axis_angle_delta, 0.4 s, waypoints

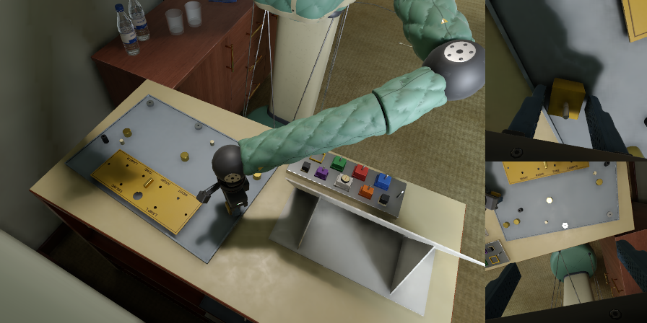R 736 -80 1364, 0 0 -100, 0 -100 0, 110. L 843 218 854, 0 0 -100, -58 -81 0, 46. Camera 1184 457 1660, -49 -30 -82, -53 85 1

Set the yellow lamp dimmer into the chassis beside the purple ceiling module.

right position: 0.0 0.0 0.0
left position: 0.0 0.0 -0.3; rotation: 0.23 -0.97 -0.04 0.1
